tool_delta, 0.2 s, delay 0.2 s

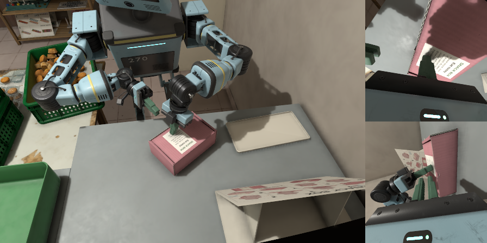R -122 681 633, 65 21 -73, -14 98 16, 10. L -54 716 560, -20 98 -9, 77 10 -63, 0. Base. Camera 808, -2 76 65, 100 2 0

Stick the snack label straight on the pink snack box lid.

R500500500500500500540 L500498483 B500500500
